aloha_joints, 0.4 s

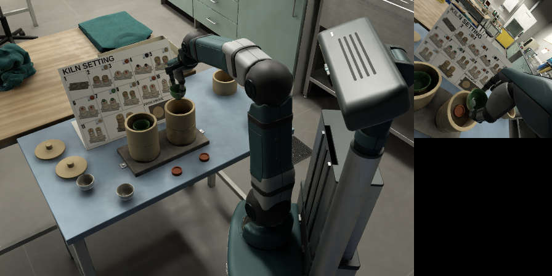R joints 57 3 106 34 0, 354 -427 238, 0 0 -100, 54 -84 0, 32, tips 15 14 124, 15 78 125, 6 44 63. Torso joints 475. Base. Camera 156 680 1006, 7 -75 -66, -100 -9 0
[0.997, 0.057, 1.842, 0.599, 0.005, 0.33, 0.015, 0.014, 0.124, 0.015, 0.078, 0.125, 0.006, 0.044, 0.063, 0.475, 0.000, 0.000, 0.000]

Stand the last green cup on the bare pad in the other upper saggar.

[1.005, 0.070, 1.880, 0.543, 0.001, 0.17, 0.016, 0.028, 0.122, 0.016, 0.064, 0.123, 0.006, 0.044, 0.063, 0.475, 0.000, 0.000, 0.000]
